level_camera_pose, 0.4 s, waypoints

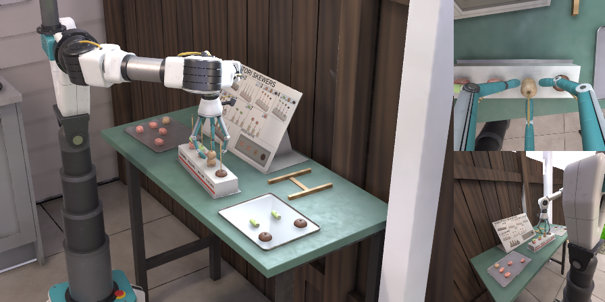R -63 1055 2085, 0 100 0, -7 0 -100, 40, tips 0 -26 199, 23 14 199, -23 13 200. Base. Camera 1156, -1 45 89, 100 1 0
R484764771500600500493500400040t500500500i500500500m500500500 B500500500

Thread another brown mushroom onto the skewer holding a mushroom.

R484742772500600500492500400037t500502500i498499500m502498500
